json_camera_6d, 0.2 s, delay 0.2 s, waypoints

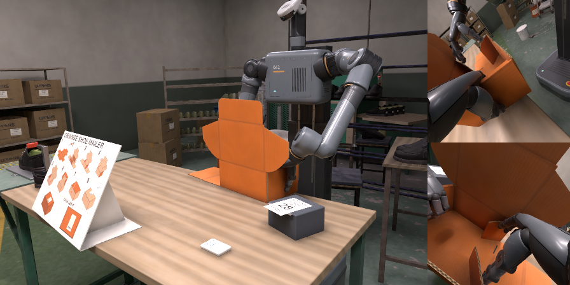R 100 68 1385, 15 99 5, -69 14 -71, 96, tips 18 -13 122, 29 106 124, 6 107 124, -18 107 121. L 256 165 1231, 4 98 21, 65 13 -75, 4, tips 17 -38 123, 24 -58 123, 6 -58 123, -14 -59 120. Base. Camera 1239, -4 -98 -21
{"right": {"position": [0.100, 0.068, 1.385], "rotation": [0.709, -0.070, -0.701, -0.690, 0.137, -0.711], "gripper": 0.096, "thumb": [0.018, -0.013, 0.122], "index": [0.029, 0.106, 0.124], "middle": [0.006, 0.107, 0.124], "ring": [-0.018, 0.107, 0.121]}, "left": {"position": [0.256, 0.165, 1.231], "rotation": [0.755, -0.164, 0.634, 0.654, 0.131, -0.745], "gripper": 0.004, "thumb": [0.017, -0.038, 0.123], "index": [0.024, -0.058, 0.123], "middle": [0.006, -0.058, 0.123], "ring": [-0.014, -0.059, 0.120]}, "base": [0.000, 0.000, 0.000]}

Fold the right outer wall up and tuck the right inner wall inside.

{"right": {"position": [0.068, 0.015, 1.411], "rotation": [0.944, -0.144, -0.296, -0.281, 0.118, -0.953], "gripper": 0.096, "thumb": [0.017, -0.013, 0.122], "index": [0.029, 0.106, 0.124], "middle": [0.006, 0.107, 0.125], "ring": [-0.018, 0.107, 0.121]}, "left": {"position": [0.257, 0.168, 1.232], "rotation": [0.755, -0.168, 0.633, 0.654, 0.134, -0.745], "gripper": 0.000, "thumb": [0.021, -0.061, 0.113], "index": [0.024, -0.047, 0.119], "middle": [0.006, -0.053, 0.122], "ring": [-0.014, -0.059, 0.120]}, "base": [0.000, 0.000, 0.000]}
